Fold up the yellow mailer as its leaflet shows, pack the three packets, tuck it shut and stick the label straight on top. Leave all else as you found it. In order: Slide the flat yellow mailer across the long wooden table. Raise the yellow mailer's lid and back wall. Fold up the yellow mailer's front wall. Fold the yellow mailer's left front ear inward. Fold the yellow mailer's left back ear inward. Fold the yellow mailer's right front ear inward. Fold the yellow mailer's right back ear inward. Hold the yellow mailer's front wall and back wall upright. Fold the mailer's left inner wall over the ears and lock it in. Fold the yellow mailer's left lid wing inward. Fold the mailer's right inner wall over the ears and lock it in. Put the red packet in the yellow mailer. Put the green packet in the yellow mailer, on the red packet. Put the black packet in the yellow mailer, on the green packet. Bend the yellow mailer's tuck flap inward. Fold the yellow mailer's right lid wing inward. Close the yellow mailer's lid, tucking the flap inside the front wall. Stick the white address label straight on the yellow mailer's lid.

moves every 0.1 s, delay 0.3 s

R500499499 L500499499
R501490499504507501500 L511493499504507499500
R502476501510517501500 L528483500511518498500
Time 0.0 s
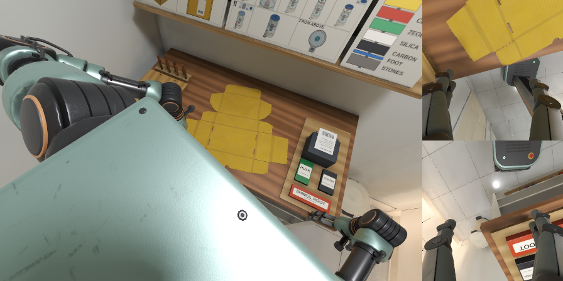C562 R610693256500600500431500573126t500425646i512574647m488574647e552629201 L469669343500600500568500427126t500575645i512426647m488426647e403569330 E547562

R504465500514525502500 L542474499516526497500
R504463500516526502500 L546472499518528497500
R504463500516527502500 L546472500518529496500
R504463502516527503500 L546473501518529496500
R504463503516527503500 L545474503518529497500
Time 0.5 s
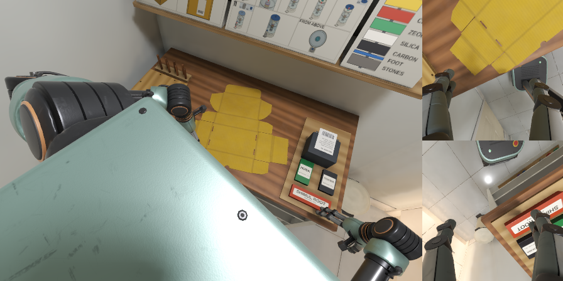C562 R611683257500599514451488587126t500425646i512574647m488574647e553629195 L481663344505599514548510413126t500575645i512426647m488426647e402584320 E547562

R503463503516527502500 L545475503518528497500
R502463503516527502500 L544475502518529496500
R502463502516527503500 L544474501518529496500
R502463502516527503500 L544474502518529497500
R502463502516527502500 L544474503518529497500
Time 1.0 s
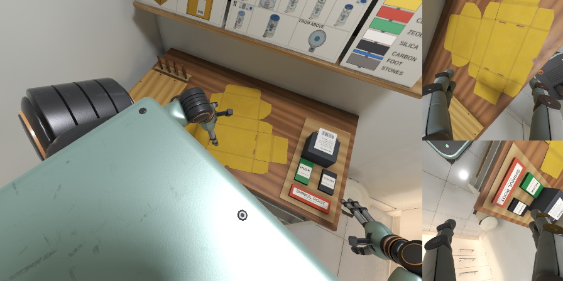C562 R613666259508593536492464593126t500425646i512574647m488574647e555628180 L503651346522591535507534406126t500575645i512426647m488426647e418615296 E547562

R502464503515527502500 L544475503517529496500
R502464504515527502500 L543475503517529496500
R502463505516527502500 L532481503513522497500
R501463505516526502500 L515490502507511498500
R500472503512520501500
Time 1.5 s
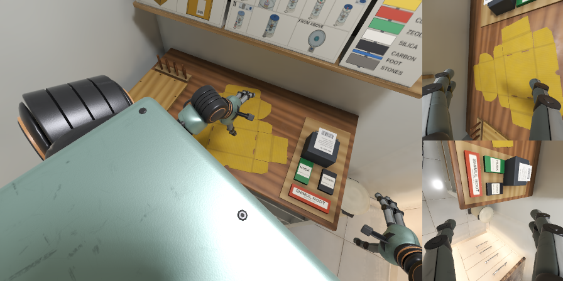C562 R614645261529580553539440570126t500425646i512574647m488574647e554625170 L529636348551575543463564432126t500575645i512426647m488426647e438626283 E547562

R499486500
hold
R500500499500500500500
R501500499
hold
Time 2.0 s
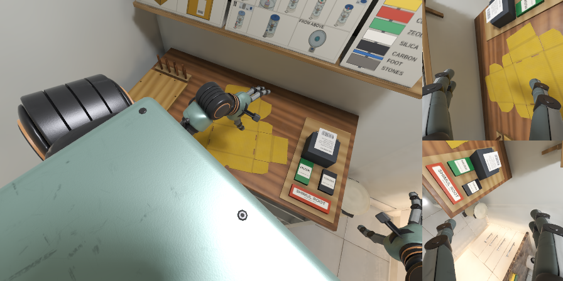C562 R616632263545570556558430541126t500425646i512574647m488574647e546627175 L535632349558570541455570445126t500575645i512426647m488426647e444627283 E547562

hold
hold
R498499499
R497498499 L498499498
L498499498
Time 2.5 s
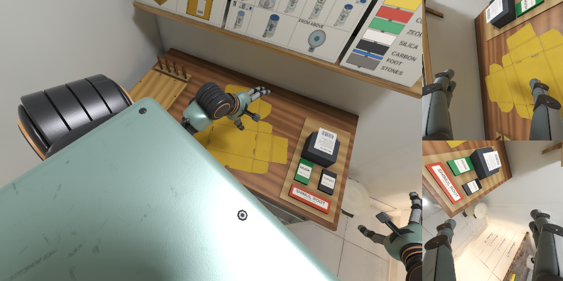C562 R616633263545570556558430541126t500425646i512574647m488574647e545627175 L535632349558570541455570445126t500575645i512426647m488426647e443627284 E547562

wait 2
L499499499
Lt500505497i500495497m500495497
Lt500515491i500485492m500485492
Lt500523484i500477486m500477486
Lt500522483i500477485m500477485
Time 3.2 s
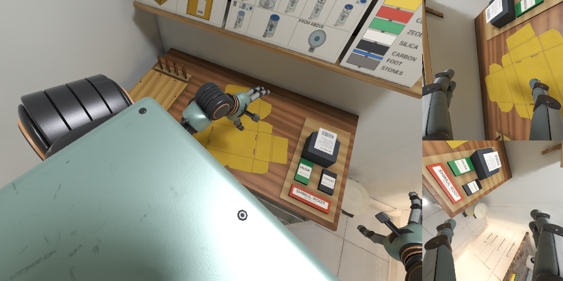C562 R615632263545570556558430541126t500425646i512574647m488574647e545627175 L535632348558570541455570445126t500575645i512426647m488426647e443627284 E547562

hold
Lt500506494i500492494m500492494
hold
hold
hold
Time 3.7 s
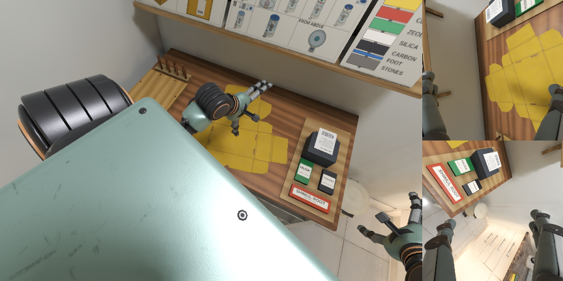C562 R615632263545570556558430541126t500425646i512574647m488574647e545627175 L535632348558570541455570445126t500599629i512402633m488402633e442627284 E547562

Rt500494497i500506497m500506497
Rt500485491i500516492m500516492
Rt500478484i500523486m500523486
Rt500478483i500522485m500522485
Rt500486488i500515489m500515489
hold
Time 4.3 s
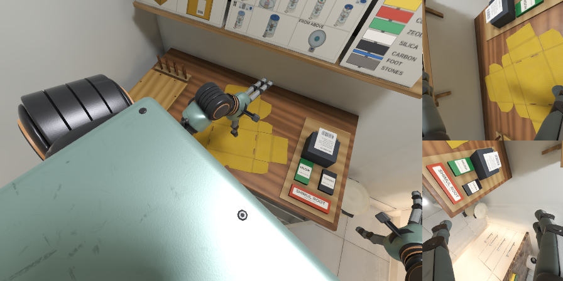C562 R615632263545570556558430541126t500419643i512580644m488580644e545627175 L535632348558570541455570445126t500602626i512397629m488397629e442627284 E547562

Ri500503497m500503497
hold
E497499
E480491
E450477
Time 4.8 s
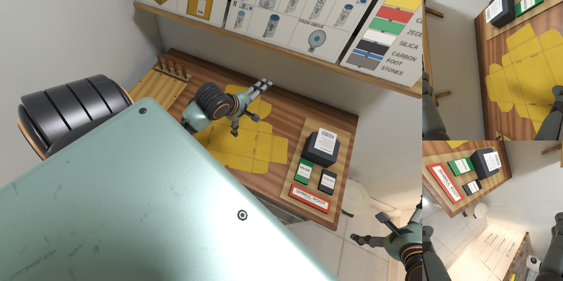C562 R615632263545570556558430541126t500398626i512602629m488602629e545627175 L535632348558570541455570445126t500602626i512397629m488397629e442627284 E547562

E414461
E384448
E369441
E372442
E393451
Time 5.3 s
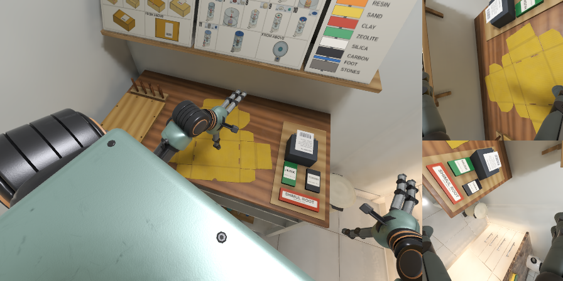C557 R607634285532570564548430553126t500398626i512601629m488601629e556629185 L510634352548570553468570436126t500602626i512397629m488397629e433629269 E534557

E427467
hold
hold
hold
hold
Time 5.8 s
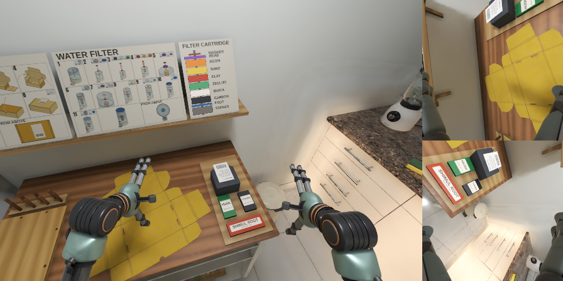C543 R564639330494570571514430570126t500398626i512601629m488601629e573634218 L447638337514570570506570429126t500602626i512397629m488397629e424633226 E503543

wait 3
B497503506
B492511520
B484520538
B476528554
B471533565
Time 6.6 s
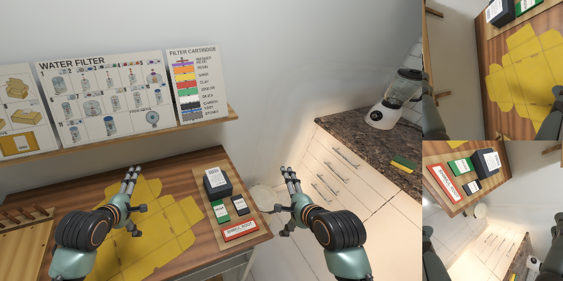C541 R558639333490570571510430571126t500398626i512601629m488601629e573634222 L440639333510570571510570429126t500602626i512397629m488397629e424634222 E500541

B468536570
B469535568
B473531560
B480524548
B488514531
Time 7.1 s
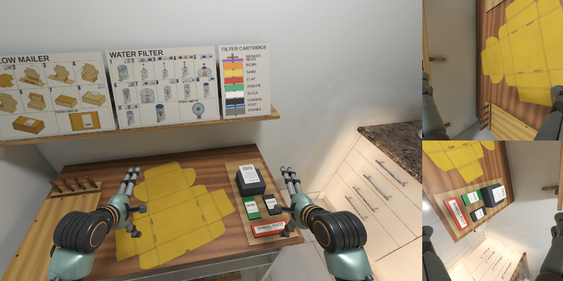C541 R558639333490570571510430571126t500398626i512601629m488601629e573634221 L441639333510570571510570429126t500602626i512397629m488397629e424634221 E500541

hold
hold
hold
hold
hold
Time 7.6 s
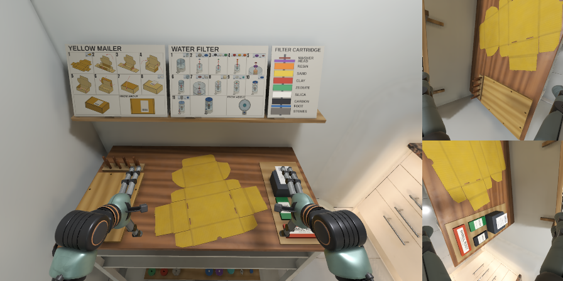C541 R559639334490570571510430570126t500398626i512601629m488601629e576634223 L442639334510570571510570430126t500602626i512397629m488397629e427634223 E500541

hold
hold
hold
hold
hold
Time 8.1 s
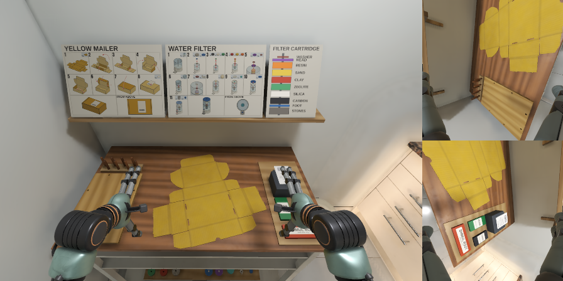C541 R558639333490570571510430571126t500398626i512601629m488601629e574634222 L441639333510570571510570429126t500602626i512397629m488397629e424634222 E500541

hold
R499501498 L499501498
R499506498e500508500 L499507498e500508500
R500514498e500516501 L500514498e500516500
R501521499e501522501 L501521499e501522501
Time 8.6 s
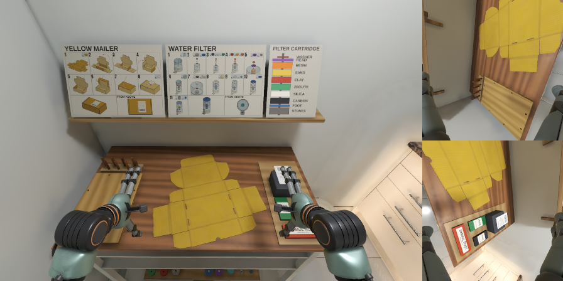C541 R558639333490570571510430571126t500398626i512601629m488601629e573634222 L440639333510570571510570429126t500602626i512397629m488397629e424634222 E500541

R501525500e499522498 L501525500e501522498
R500527499e498522497 L500527500e501522497
R500524499e499522498 L500524499e500522498
R500521498e500522500 L500521498e500522500
R500520499e500522501 L500520498e500522500
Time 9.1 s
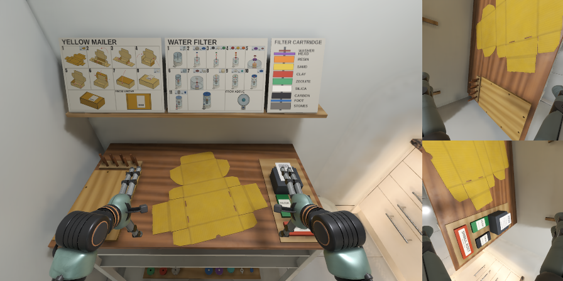C541 R558640333490570571510430571126t500398626i512601629m488601629e573634221 L441640333510570571510570429126t500602626i512397629m488397629e425634221 E500541

R500520499e500522500 L500520499e500522500
R500521499e500522501 L500521499e500522501
R500521499e500522500 L500521499e500522501
R500520499e500522500 L500520499e499522501
R500521499e500522500 L500521499e500522500
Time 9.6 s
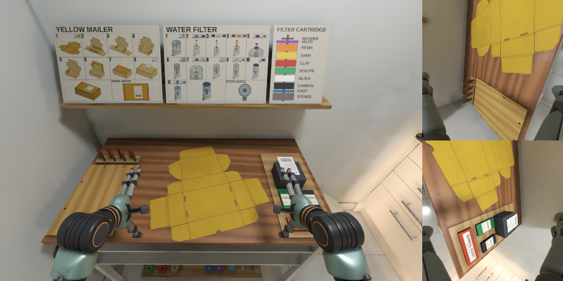C541 R558641333490570571510430571126t500398626i512601629m488601629e573635221 L441641333510570571510570430126t500602626i512397629m488397629e425635221 E500541

R500520499e500522501 L500520499e500522501
R500517499e501522502 L500517499e499522502
R500510499e501518504 L500510499e498518504
hold
L500499499
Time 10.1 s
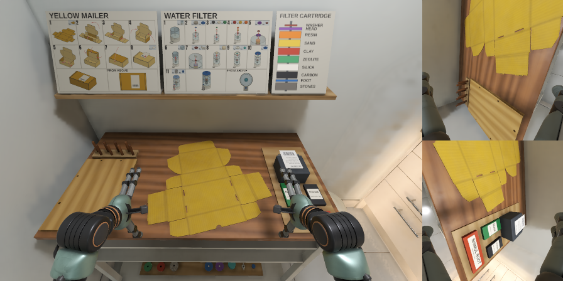C541 R558641333490570571510430571126t500398626i512601629m488601629e573634221 L441641333510570571510570429126t500602626i512397629m488397629e425634221 E500541

hold
hold
hold
R497504521499499500500i500499500m500499500 L499505514499498500500i500501500m500501500
R493509543499498500500t500505503i500496503m500496503 L498510529497497500500t500495504i500504503m500504503
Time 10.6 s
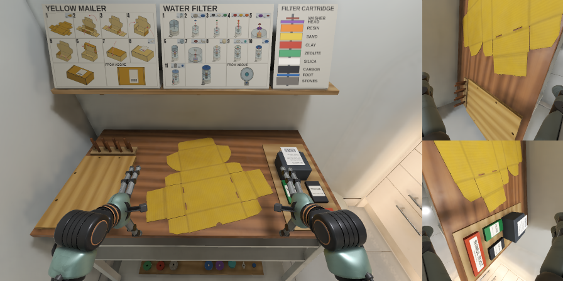C541 R558639333490570571510430571126t500398626i512601629m488601629e573634222 L441639334510570571510570430126t500602626i512397629m488397629e424634222 E500541

R491512557498497500500t500503503 L498513539496496499500t500497503i500504502m500504502
R491513558498497500500t500508507i500494503m500494503 L497513540496495499500t500492507i500509505m500509505
R491511556498497500500 L497512538497495500500t500498502i500501501m500501501
R491510553499497500500t500508506i500492505m500492505 L497511535497496500500t500490507i500507505m500507505
R491510553499497499500t500505504 L497511535497496500500t500495504i500507504m500507504
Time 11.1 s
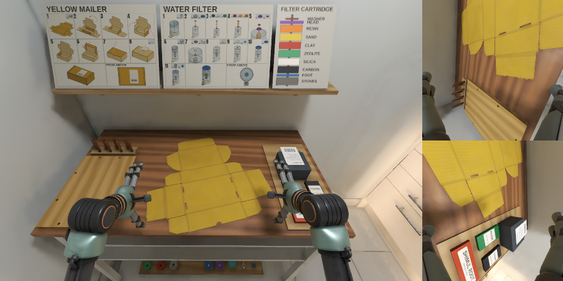C541 R556642348488571569508431572126t500401628i512598632m488598632e566636236 L440642343508572569512568428126t500599628i512401631m488401631e429636232 E500541

R492510553499497499500t500508506i500491506m500491506 L497512536497495500500t500492506i500510506m500510506
R491511556499497500500t500509507i500495504m500495504 L497512538497495500500t500491507i500509505m500509505
R492511555499497500500t500507505i500492506m500492506 L497512537497496499500t500489508i500510507m500510507
R493511553499497500500t500502501i500498501m500498501 L497511536497496499500t500499500i500502501m500502501
R492509551499497500500t500510504i500491504m500491504 L497510534497496500500t500498501i500501501m500501501
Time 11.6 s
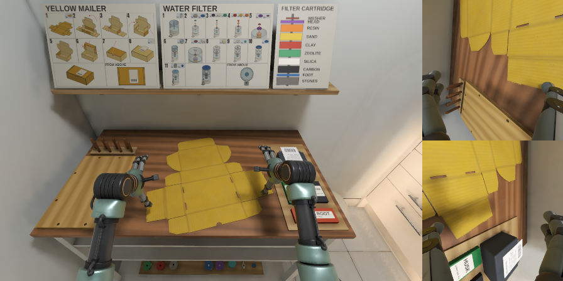C541 R551648376485573566504434575126t500410636i512588638m488588638e560631262 L438649362503576565519563425126t500590636i512411637m488411637e435634251 E500541

R493508544499498500500t500506504i500494504m500494504 L498508529498496500500t500496502i500505503m500505503
R494507538499498500500t500508504i500493504m500493504 L499507525498497500500t500493504i500507504m500507504
R496507533t500502501i500497501m500497501 L498507521498497500500t500492503i500508503m500508503
R498504524500499500500t500516505i500486505m500486505 L499504516t500499501i500503502m500503502
R499501510t500500501i500497501m500497501 Lt500500501i500502502m500502502
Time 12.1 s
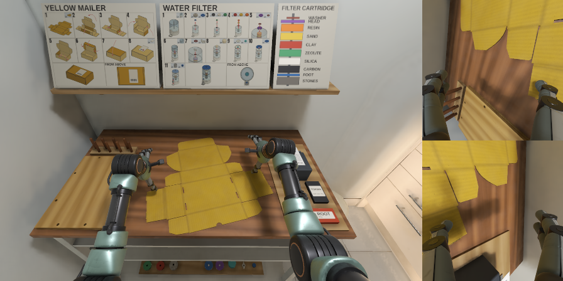C541 R547654402481575563500436577126t500422643i512579643m488579643e558617286 L437655380499580560525558423126t500582641i512418642m488418642e438629267 E500541

Ri500497502m500497502 L500499500i500503502m500503502
Rt500494498i500503499m500504499 Lt500497501i500501500m500501500
Lt500485505i500511504m500511504
Ri500502499 Lt500497501i500502501m500502501
Lt500501499i500499500m500499500
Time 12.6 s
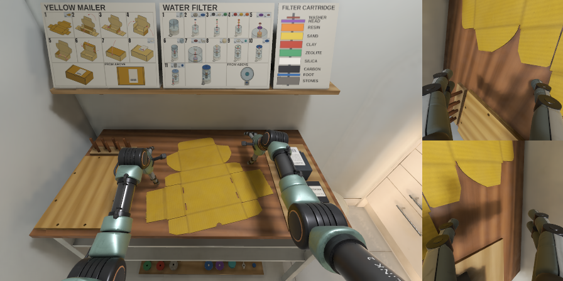C541 R545657412480576562498437577126t500428647i512571647m488571647e558605296 L436658387497581558527557422126t500577644i512425646m488425646e438625273 E500541

R502499499 L500499501i500497499m500497499
Lt500503499i500498499m500498499
hold
hold
hold
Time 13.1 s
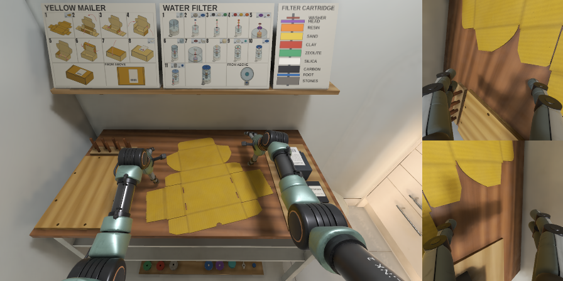C541 R546657412480576562498436577126t500426646i512573646m488573647e558605296 L436658387497581559527557422126t500573646i512428647m488428647e438625274 E500541

R500510498 L500510498
R500519496 L501520497
R501515491 L501517493
R503505485 L502505491
R504504477499501500500 L503505488
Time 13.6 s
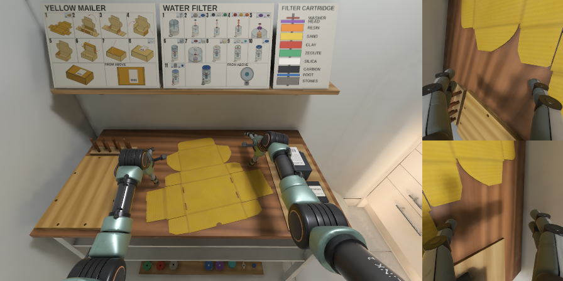C541 R546659412480576562498437577126t500426646i512573646m488573647e558605296 L436660387497581559527557422126t500574645i512427647m488427647e438625274 E500541

R505504470498502500500 L504504486499502500500t500505498
R506504467498502499500t500494498 L504504482499504500500t500508497
R506504466498502499500t500493497 L505503480500505500500t500509497
R506504467498502500500t500492497 L505503479500505500500t500510496
R505504467498502500500t500491496 L505503480500505500500t500511496
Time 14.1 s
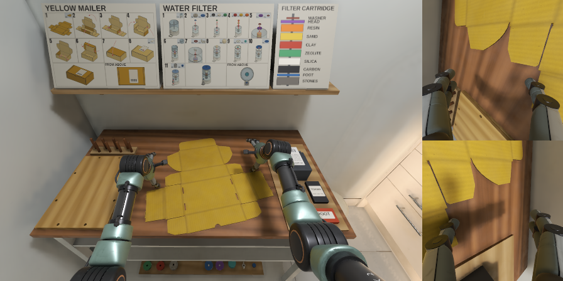C541 R547661403482577562500437578125t500431647i512573646m488573647e558614289 L438662383499581558526557422124t500568647i512427647m488427647e439627270 E500541

R506504467498502500500t500491496 L506504480500506500500
R506504466498502500500t500491496 L506504479500506500500t500510496
R506504467498502500500t500491497 L506504479500506500500t500510496
R505504467498502500500t500491497 L505504479500506501500
R505505467498502500500 L506504479500506501500
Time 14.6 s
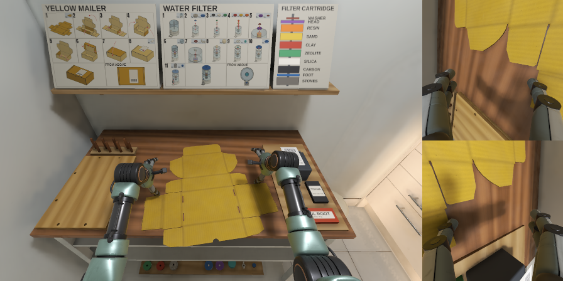C541 R551662388484578560502440580126t500428646i512573646m488573647e559625275 L441662374504581559519557420126t500572647i512427647m488427647e438631263 E500541

R506505467498502499500 L505505480500506500500t500509496
R506505467498502499500 L504505483
R505505470498501500500 L502505487
R503505475 L501505489t500509496
R502505482499500500500 L501505490
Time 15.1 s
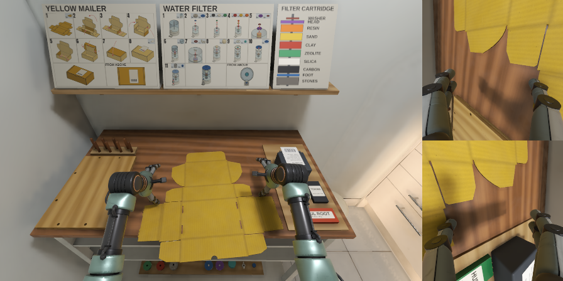C541 R553662373487580558505442581126t500426646i512573646m488573647e561631262 L443662365510581558511557419126t500574646i512427647m488427647e437633255 E500541

R501504488 L500505492
R500504494t500493496
Lt500508495
hold
R499501497 L500502497499500500500t500501498i500503500m500503500
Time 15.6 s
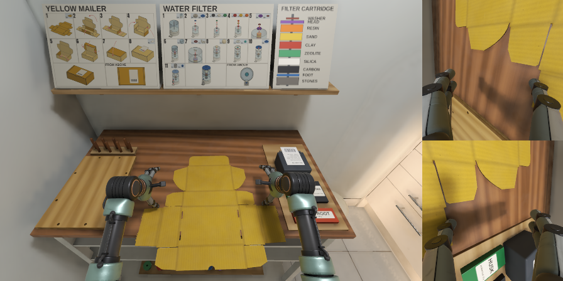C541 R554662364487581557506443582126t500426646i512573646m488573647e562634254 L443662362510581558511557419126t500574646i512427647m488427647e437634251 E500541

R498487497500500501500 L499488501498498497500t500494503i500506502m500506502
R495472494499500504500 L497472507496494493500t500484505i500512503m500512503
R490472483498499509500t500501501 L498470510493489487500t500473506i500519504m500519504
R484486468496498515500t500505503 L500481510489485482500t500473503i500520503m500520503
R482498459495497517500t500506503 L502491509487483479500t500507496i500496497m500496497
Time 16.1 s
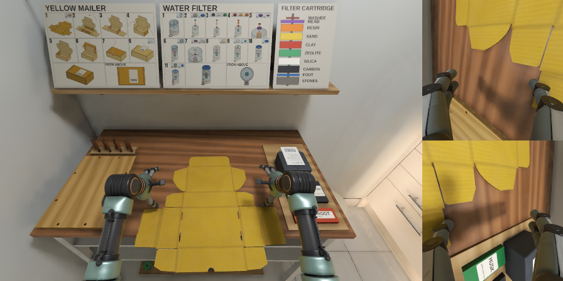C541 R554659364486581556506444583126t500420643i512573646m488573647e562634254 L443659362511582556514554417123t500572646i512431648m488431648e437634252 E500541

R481501457495497518500 L502493509487483479500t500515495i500491496m500491496
R481503457495498518500 L502495509487483479500t500513496i500492496m500492496
R480504457495498519500 L502496510487482478500t500498499i500501499m500501499
R481503458495497518500 L502498509487482478500t500481501i500514501m500514501
R481503459495497518500 L502499508487483478500t500495500i500504500m500504500
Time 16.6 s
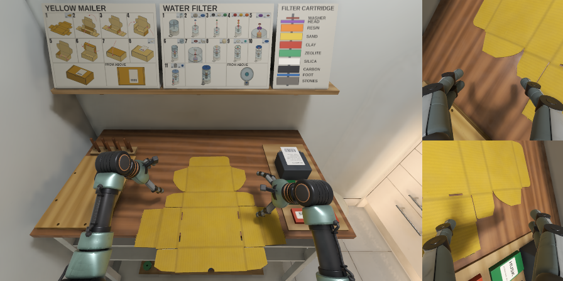C541 R546654349466579550516452586126t500425645i512573646m488573647e569635245 L444652367523586545547530417102t500560648i512441649m488441649e430629265 E500541

R481503458494497518500 L502498508488483478500t500500499i500502499m500502499
R481503458494498518500 L502498508488483479500t500500499i500500499m500500499
R481503457495497518500 L502499508487482478500t500503499i500501499m500501499
R481503458495497518500 L503500508487482478500t500498500i500504500m500504500
R480504458495497519500 L503500508487482478500t500497500i500503500m500503500
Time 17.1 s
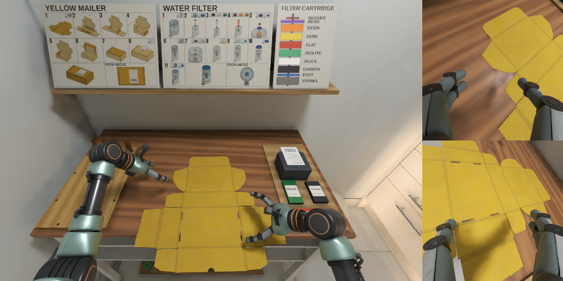C541 R535656328441569542525467591126t500426645i512573646m488573647e578634226 L445652371544583535574488434091t500554647i512446647m488446647e423623274 E500541

R480503458495498519500 L503500508487483478500t500487500i500509500m500509500
R481504458495498518500 L503501508487483479500t500497500i500505500m500505500
R481504458495498518500 L503503508487482479500t500499500i500505500m500505500
R480505458495497518500 L505505507487482478500t500501500
R481507460495497517500 L507509507488483479500i500503500m500503500
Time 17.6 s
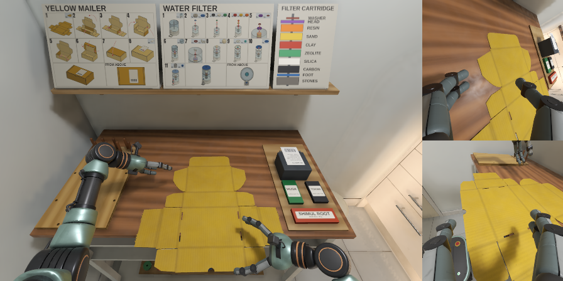C541 R525657306420550533530484594126t500426645i512573646m488573647e582629208 L447651376563570534577446467082t500550646i512451647m488451647e419620278 E500541

R485519469496498513500 L512521505491487484500t500497500
R491528480497499508500 L516531503494491490500t500496500
R496523490499499504500 L513524501497495495500t500493500i500506500m500506500
L506510500t500499500i500501500m500501500
Lt500495499i500505499m500505499
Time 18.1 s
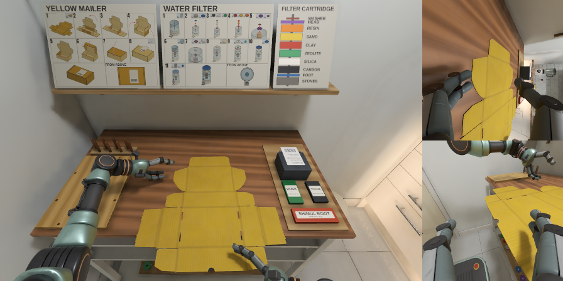C541 R515661287408527527529501596126t500426645i512573646m488573647e575624194 L451656381575553541557418502074t500547646i512456647m488456647e419619279 E500541

Lt500501500i500498500m500498500
Lt500501500
hold
hold
L501498499
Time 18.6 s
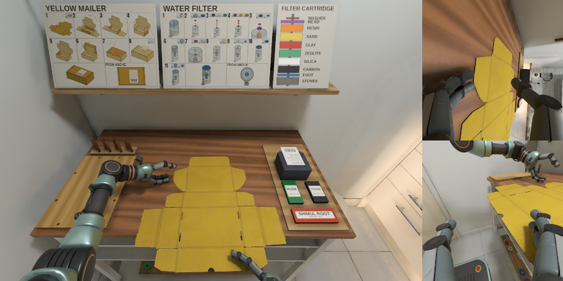C541 R514667284407524526528503596126t500426645i512573646m488573647e572625194 L454662381575550543553416506066t500542646i512459646m488459646e422620278 E500541

hold
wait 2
R499506498
R499512497
R498515496
R498513497 L503499499
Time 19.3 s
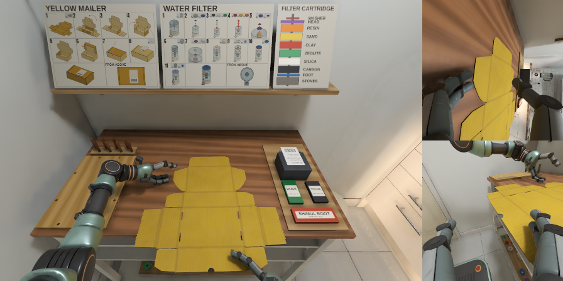C541 R514667284407524526528503596126t500426645i512573646m488573647e572625194 L454662381575551542553416506069t500543646i512458647m488458647e422620278 E500541

R499509497 L516499499
Rm500499500 L531499498500501500500
Rm500498500 L540499498
R500497500m500498501 L539498499
R497483506 L525498499
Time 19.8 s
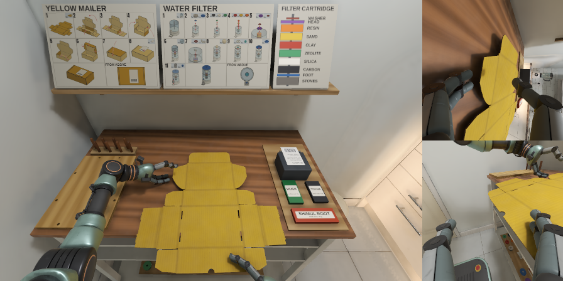C541 R513673283407524526528502596126t500426645i512573646m488574646e570626195 L456662381575551542553416506069t500543646i512457647m488458647e423621278 E500541

R491470515
R483474529
R477487540
R474496547 L499500499
R475501546m500501499
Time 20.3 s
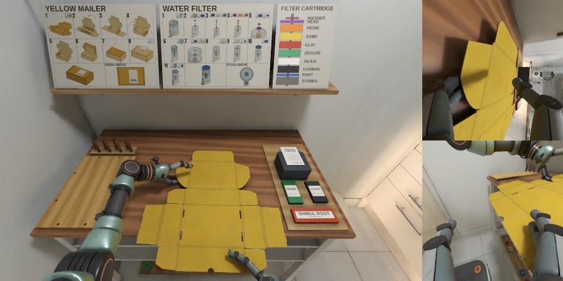C541 R511667286407524526528503596126t500426646i512573646m488573647e568626196 L471662381575551542553416506069t500543646i512457647m488458647e431623277 E500541

R485513529
R494524512500501500500
R500525501
R500518499 L501497497501501501500
R501514498 L501491494507506503500
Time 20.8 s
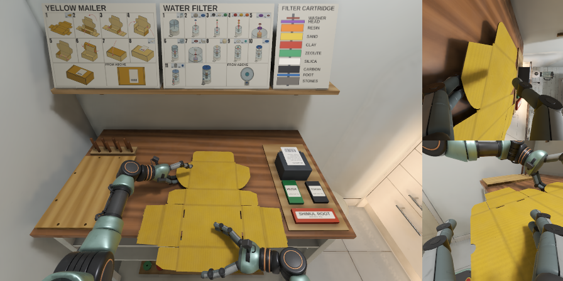C541 R501665305406524526527503596126t500426646i512573646m488573647e555634213 L471662380575551542553416506069t500543646i512457647m488458647e432623277 E500541

Rm500501500 L502486491513511506500
L501483488516514508500
L502481487518515509500
Rm500502500 L501482485518515508500m500502500
L501483483518516508500m500503499
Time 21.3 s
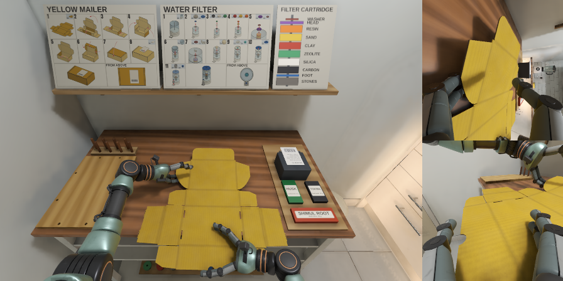C541 R500672309407522528529498596126t500426646i512573646m488572646e555634217 L471660380576550541556417498070t500543646i512456647m488456647e431624277 E500541

L500484482518515508500i500503499
R500510498m500503500 L500485482518515508500m500504499
L499487481518515507500i500504500
Rm500503499 L498488480519515507500
L498489478519515506500m500503500
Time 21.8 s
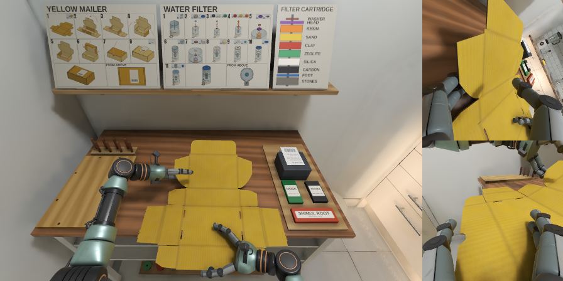C541 R500672308407522529529496596126t500426646i512573646m488572647e555634216 L472651371579549536561435454071t500543646i512455647m488456647e429627271 E500541

L498490477518515506500
L497491476518515506500
Rm500503498 L497492475518515506500m500503500
L496494473518515505500i500503500
L496496473519515505500i500503500
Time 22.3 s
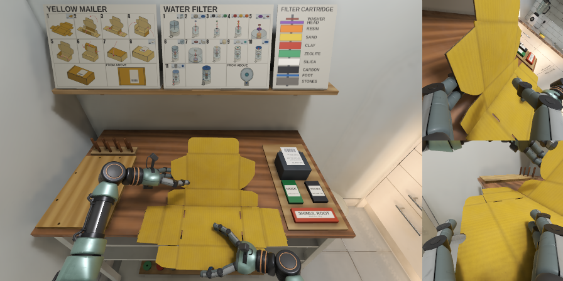C541 R500672308407522529529496596126t500426646i512573646m488572647e555634216 L471645360582548531551463422070t500543646i512456646m488457646e424629263 E500541

Rm500503499 L496499471519516505500i500503500
L496500470519516505500
L496503470518515504500
L496506470518514505500
L496509470519514505500
